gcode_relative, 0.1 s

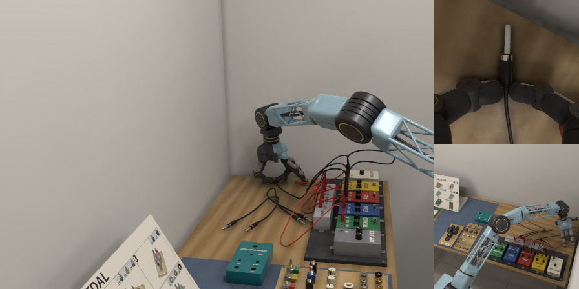R 886 -382 8, 3 -21 -98, -86 -50 9, 5, tips 0 -16 158, 30 112 167, 0 13 160, -30 112 167. Base. Camera 241 1500 722, 41 -87 -27, -91 -41 -5

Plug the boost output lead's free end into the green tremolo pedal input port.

G91 G1 X-0.4 Y0.0 Z5.6 A0.0 B0.0 C0.0 S0.0
M100 (thumb) 0.0 1.0 -0.4
M100 (index) 0.0 -2.3 1.7
M100 (ring) 0.0 -2.5 1.9
